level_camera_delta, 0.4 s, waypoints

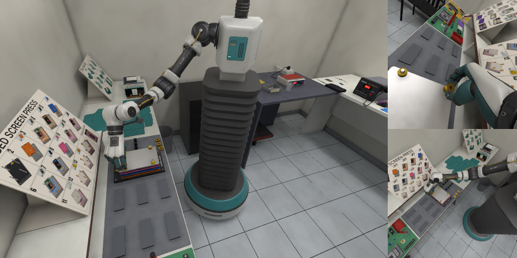R -291 607 545, 0 100 0, 14 0 -99, 18, tips 15 29 124, 24 62 125, 6 61 125, -10 43 56, -22 42 51. Base. Camera 702, 2 60 80, 100 -3 0

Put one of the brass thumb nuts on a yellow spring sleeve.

R499503500499533500485t502522493i498490496m499490496r500500500l500500500
